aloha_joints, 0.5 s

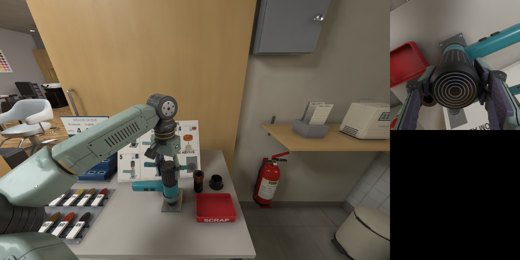R joints -63 108 63 109 63 108 158, 628 26 974, 0 0 -100, 55 83 0, 57. Torso joints 553. Camera 247 -14 1316, 90 -13 -42, -15 -99 0
[-1.092, 1.881, 1.107, 1.907, 1.102, 1.878, 2.765, 0.47, 0.553]

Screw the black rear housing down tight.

[-1.101, 1.891, 1.116, 1.909, 1.097, 1.865, 2.714, 0.57, 0.553]
